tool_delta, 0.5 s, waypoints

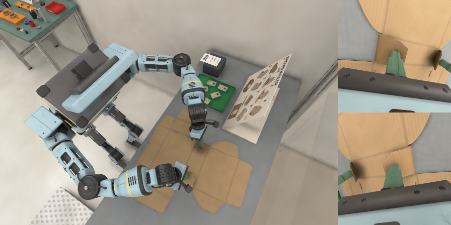R 13 993 238, 42 89 17, -41 35 -84, 0. L 93 994 398, 12 90 -41, -41 -33 -85, 0. Base. Camera 1864, -6 86 51, 100 7 0

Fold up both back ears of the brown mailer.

R495495515499500499500 L496506515501500501501
